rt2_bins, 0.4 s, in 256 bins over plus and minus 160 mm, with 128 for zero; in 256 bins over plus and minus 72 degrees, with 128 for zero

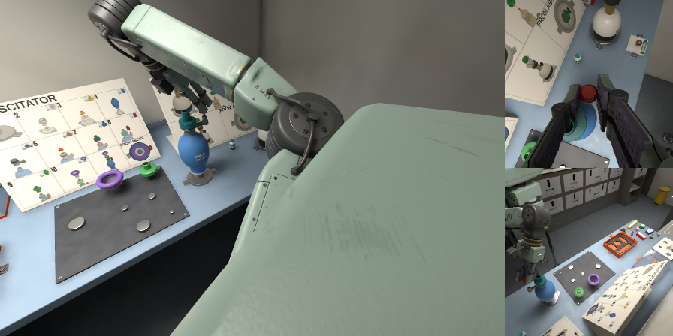R 633 -435 265, 0 -56 -83, -100 0 0, 21. Base. Camera 204 -69 516, 43 -61 -67, -82 -57 0

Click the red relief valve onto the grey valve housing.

0 134 120 123 128 128 126 229 128 128 128
